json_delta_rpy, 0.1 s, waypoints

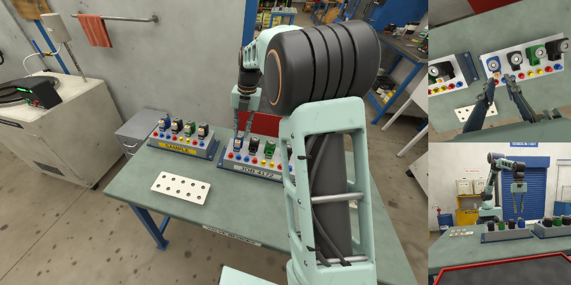R 547 208 187, 0 -1 -100, 0 -100 1, 27. Base. Head 17 44. Camera -1 159 640, 69 21 -69, 29 -96 0

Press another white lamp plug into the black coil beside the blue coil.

{"arm": {"position": {"x": -11.3, "y": -53.5, "z": 5.6}, "rotation": {"roll": -0.2, "pitch": 0.2, "yaw": 0.0}}, "base": {"forward": -0.3, "left": 0.0, "turn_left": 0.0}, "head": {"pan": 0.3, "tilt": -0.3}}
